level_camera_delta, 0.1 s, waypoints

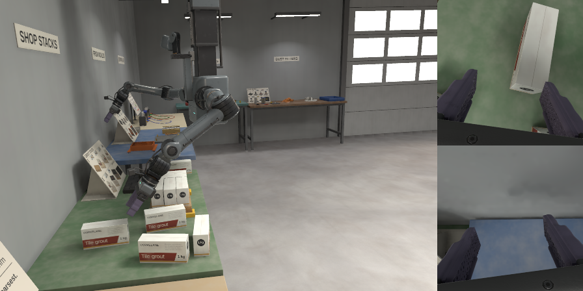R -822 321 2399, -59 79 -18, -29 0 96, 80. L -372 527 1250, -59 79 -17, -29 -1 96, 80. Base. Camera 688, -1 22 98, 100 4 0

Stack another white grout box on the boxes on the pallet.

R500500500499500500500 L525500479500508500500 B500500500
